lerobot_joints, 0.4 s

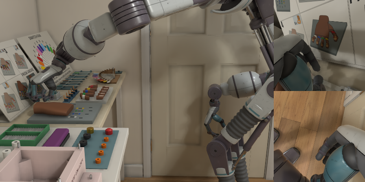R joints -9 13 -16 109 3 -75 8, 166 -155 446, -62 -13 -77, 75 17 -63, 37, tips 21 29 153, 30 87 155, 6 87 154. L joints 82 71 -79 87 37 -77 107, 678 698 793, 1 9 -100, -22 -97 -9, 2, tips 24 -42 133, 27 -75 135, 9 -54 93. Torso joints 461. Base. Camera -383 1488 1204, 55 -79 -28, -82 -57 -2
{"right_j1.pos": -8.6, "right_j2.pos": 13.2, "right_j3.pos": -16.4, "right_j4.pos": 108.8, "right_j5.pos": 2.6, "right_j6.pos": -75.0, "right_j7.pos": 7.8, "right_grip.pos": 31, "right_thumb_x.pos": 21.3, "right_thumb_y.pos": 29.2, "right_thumb_z.pos": 153.3, "right_index_x.pos": 29.7, "right_index_y.pos": 86.9, "right_index_z.pos": 154.6, "right_middle_x.pos": 6.0, "right_middle_y.pos": 87.0, "right_middle_z.pos": 154.4, "left_j1.pos": 81.8, "left_j2.pos": 71.5, "left_j3.pos": -78.9, "left_j4.pos": 87.4, "left_j5.pos": 36.9, "left_j6.pos": -77.4, "left_j7.pos": 106.7, "left_grip.pos": 2, "left_thumb_x.pos": 23.9, "left_thumb_y.pos": -41.5, "left_thumb_z.pos": 133.2, "left_index_x.pos": 27.0, "left_index_y.pos": -74.6, "left_index_z.pos": 135.0, "left_middle_x.pos": 8.6, "left_middle_y.pos": -54.0, "left_middle_z.pos": 92.6, "t1.pos": 460.7, "forward.pos": 0.0, "left.pos": 0.0, "turn_left.pos": 0.0}

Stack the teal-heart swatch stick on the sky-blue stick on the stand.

{"right_j1.pos": -8.6, "right_j2.pos": 13.2, "right_j3.pos": -16.4, "right_j4.pos": 108.8, "right_j5.pos": 2.6, "right_j6.pos": -75.0, "right_j7.pos": 7.7, "right_grip.pos": 31, "right_thumb_x.pos": 21.5, "right_thumb_y.pos": 29.2, "right_thumb_z.pos": 153.3, "right_index_x.pos": 29.6, "right_index_y.pos": 86.9, "right_index_z.pos": 154.0, "right_middle_x.pos": 6.0, "right_middle_y.pos": 87.1, "right_middle_z.pos": 154.4, "left_j1.pos": 80.4, "left_j2.pos": 75.7, "left_j3.pos": -78.9, "left_j4.pos": 90.3, "left_j5.pos": 36.5, "left_j6.pos": -64.0, "left_j7.pos": 94.9, "left_grip.pos": 2, "left_thumb_x.pos": 23.8, "left_thumb_y.pos": -42.0, "left_thumb_z.pos": 133.1, "left_index_x.pos": 27.0, "left_index_y.pos": -74.7, "left_index_z.pos": 135.0, "left_middle_x.pos": 8.6, "left_middle_y.pos": -54.2, "left_middle_z.pos": 92.2, "t1.pos": 460.7, "forward.pos": 0.0, "left.pos": 0.0, "turn_left.pos": 0.0}
